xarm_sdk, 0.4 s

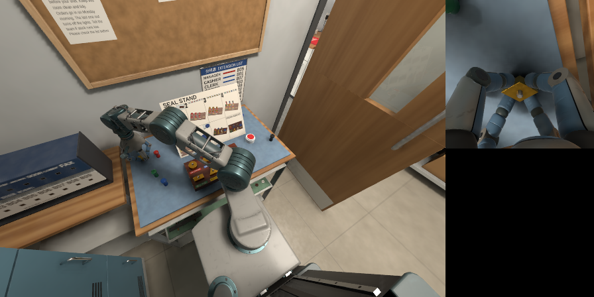R 610 318 36, 0 0 -100, 91 42 0, 28, tips 0 -24 157, 24 0 158, 0 23 158, -23 0 158. Base. Head -26 52. Camera 7 130 694, 55 -27 -79, -44 -90 0
arm.set_servo_cartesian([610.5, 317.9, 36.0, 179.8, 0.1, 114.5])
arm.set_gripper_position(149)
arm.move_thumb(0.0, -23.8, 157.4)
arm.move_index(23.7, 0.0, 158.1)
arm.move_middle(0.0, 23.3, 158.1)
arm.move_ring(-23.4, 0.0, 157.8)
base.move(0.0, 0.0, 0.0)
head.move(-26.0, 52.2)

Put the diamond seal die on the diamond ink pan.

arm.set_servo_cartesian([610.2, 317.4, 43.7, 179.9, 0.1, 114.5])
arm.set_gripper_position(56)
arm.move_thumb(0.0, -8.2, 150.2)
arm.move_index(2.0, 0.0, 145.9)
arm.move_middle(0.0, 1.8, 146.1)
arm.move_ring(-3.1, 0.0, 146.4)
